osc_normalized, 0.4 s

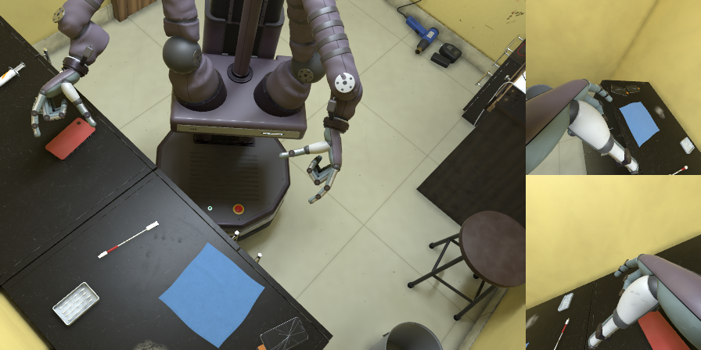R 359 -478 171, 84 24 -48, 31 -95 6, 82, tips 15 -25 137, 15 109 141, 6 35 80, -9 32 70, -23 31 63. L 502 109 224, 41 -75 -51, -79 -57 21, 82, tips 15 25 137, 15 -109 141, 7 -35 80, -9 -32 70, -22 -31 63. Camera 1081 -174 1282, -47 16 -87, 4 99 16

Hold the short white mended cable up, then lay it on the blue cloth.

[0.038, 0.049, -0.023, 0.015, 0.039, -0.068, -0.16, 0.000, 0.067, 0.012, -0.003, -0.074, 0.000, 0.000, 0.000, 0.000, 0.000, 0.000, 0.000, 0.000, 0.000, 0.000, 0.022, -0.023, -0.013, 0.031, -0.026, -0.042, -0.16, 0.000, -0.067, 0.012, -0.003, 0.074, 0.000, 0.000, 0.000, 0.000, 0.000, 0.000, 0.000, 0.000, 0.000, 0.000]
